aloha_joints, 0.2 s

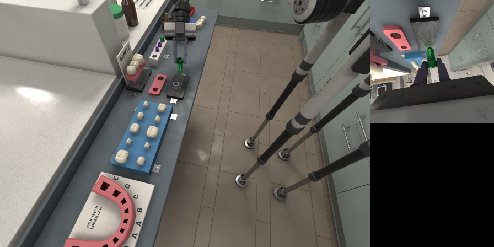R joints 59 92 -97 119 132 -56 -67, 605 161 972, -26 70 -66, -94 -35 -1, 24. Torso joints 676. Base. Camera 378 669 1403, 21 -50 -84, -93 -37 -1
[1.027, 1.608, -1.695, 2.083, 2.309, -0.971, -1.172, 0.22, 0.676, 0.000, 0.000, 0.000]

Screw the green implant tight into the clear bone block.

[1.033, 1.587, -1.711, 2.074, 2.295, -0.971, -1.185, 0.13, 0.676, 0.000, 0.000, 0.000]
